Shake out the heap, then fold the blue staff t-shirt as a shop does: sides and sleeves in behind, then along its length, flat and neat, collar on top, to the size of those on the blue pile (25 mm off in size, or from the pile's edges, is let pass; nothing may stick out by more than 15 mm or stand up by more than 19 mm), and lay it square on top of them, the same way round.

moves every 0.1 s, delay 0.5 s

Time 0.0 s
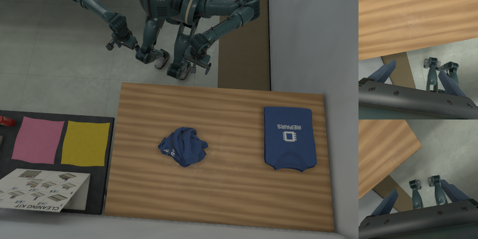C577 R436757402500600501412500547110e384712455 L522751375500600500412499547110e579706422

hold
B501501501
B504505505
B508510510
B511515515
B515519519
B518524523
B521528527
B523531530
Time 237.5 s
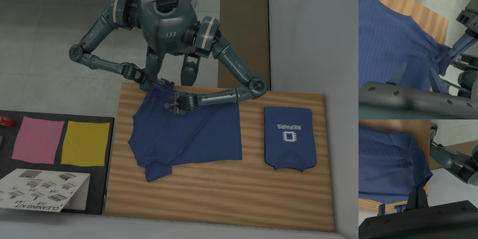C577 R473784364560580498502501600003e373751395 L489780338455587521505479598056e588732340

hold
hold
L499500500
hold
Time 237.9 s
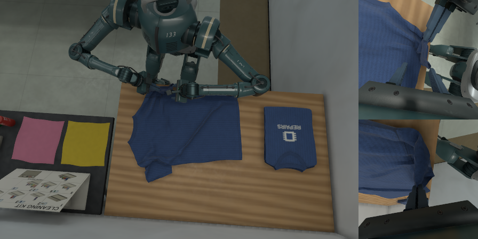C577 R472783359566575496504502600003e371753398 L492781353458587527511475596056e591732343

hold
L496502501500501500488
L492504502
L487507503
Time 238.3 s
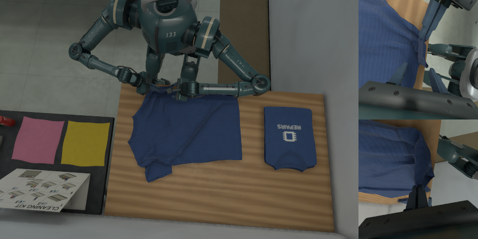C577 R472783359567574495504502600003e371753398 L493781355459587528512475596056e591732343

L484509505
L483510505
L483510504
L483511505
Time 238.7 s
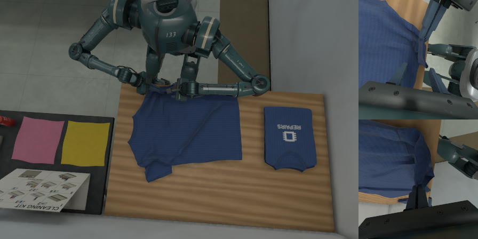C577 R472783359567574495504502600003e371753398 L493781355459587528512475596056e590732342

L484511505
L487510504
L491507503
hold
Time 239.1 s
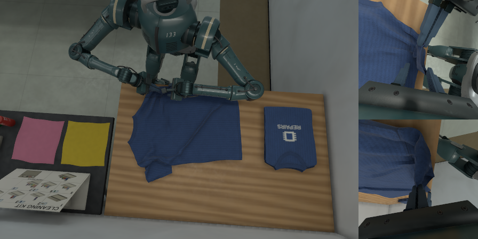C577 R472783359567574495504502600003e371753398 L486785357459587528513475596044e583735337

L499501500
hold
hold
L500500500500500500460
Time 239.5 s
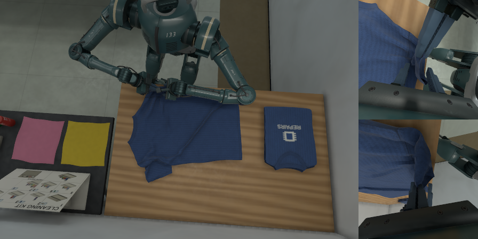C577 R472783359567574495504502600003e371753398 L479790359459587528513475596044e576738332

L500500500500500500460
L500500500500500500460
L500500500500500500466
hold
hold
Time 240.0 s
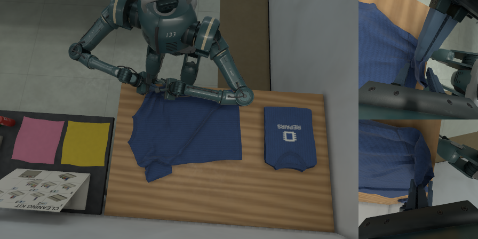C577 R472783359567574495504502600003e371753398 L478791360459587528513475596044e575739332

hold
hold
hold
hold
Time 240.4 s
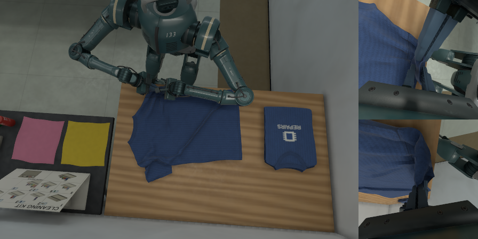C577 R472783359567574495504502600003e371753398 L478791360459587528513475596016e575739332

hold
hold
R500500500500500500511
hold
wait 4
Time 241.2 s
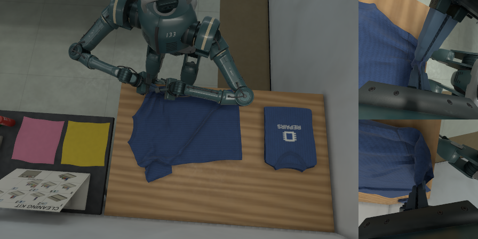C577 R472783359567574495504502600003e371753398 L478791360459587528513475596002e575739332

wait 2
R493497500500500501500
R485494499500500502500
R477494497500500503500
R473497495501500503500
R472501488501501504500
R473506482501501505500
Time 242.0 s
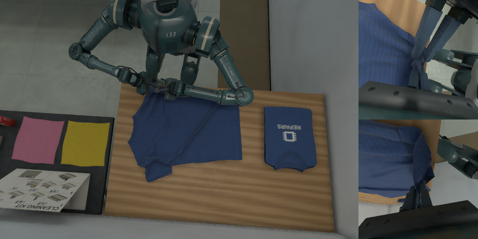C577 R472783359567574495504502600014e371753398 L478791360459587528513475596002e575739332

R475510477501501505500e499492498
R477512475502501504500e501495496
R480514476501501504500
R482516478501501504500
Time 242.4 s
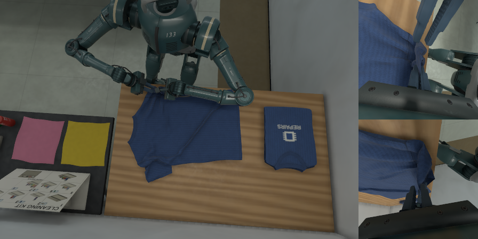C577 R463781357564577496504502600014e367750402 L478791360459587528513475596002e575739332

R485518480501501504500
R487521481500500504500
R489526482500500504500
R490528483500500504500
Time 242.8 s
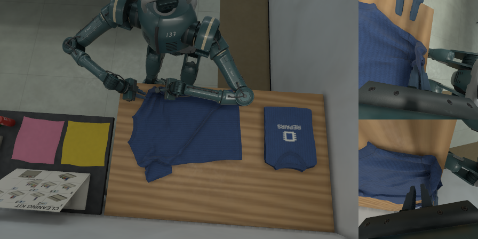C577 R452784348559581496506500600014e366748402 L478791360459587528513475596002e575739332

R493524487
R496518491500500502500
R498510495
hold
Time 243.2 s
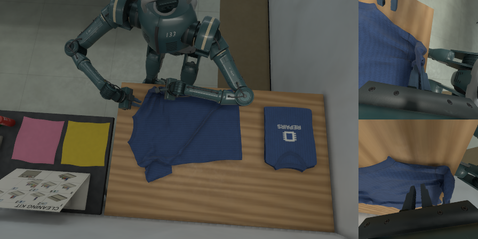C577 R445792339554584497506499600014e369749399 L478791360459587528513475596002e575739332

hold
hold
R501502501
R503506501
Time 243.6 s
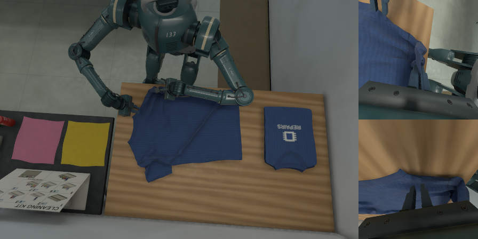C577 R441803333550586497506499600014e372752397 L478791360459587528513475596002e575739332

R505510502
R505512503
R504510503
R503507502
